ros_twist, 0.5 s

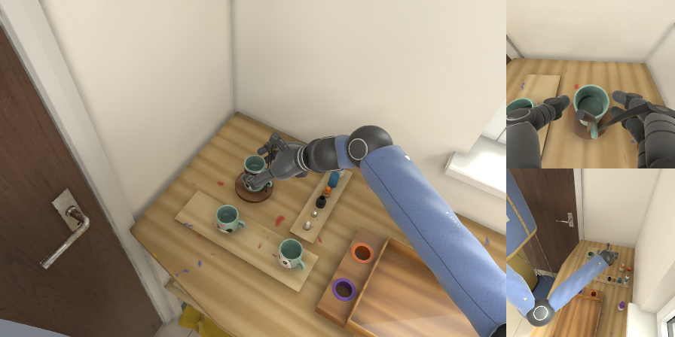R 713 267 105, -6 71 -71, 100 8 0, 70, tips 0 -47 176, 15 46 178, -15 46 178. Camera 187 -120 971, 48 36 -80, 62 -78 2

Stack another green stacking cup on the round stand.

twist: {linear: {x: -0.002, y: -0.003, z: 0.206}, angular: {x: 0.00, y: 0.00, z: 0.00}}
gripper: {position: 0.071}
thumb: {thumb_x: 0.000, thumb_y: 0.000, thumb_z: 0.000}
index: {index_x: 0.000, index_y: 0.000, index_z: 0.000}
middle: {middle_x: 0.000, middle_y: 0.000, middle_z: 0.000}
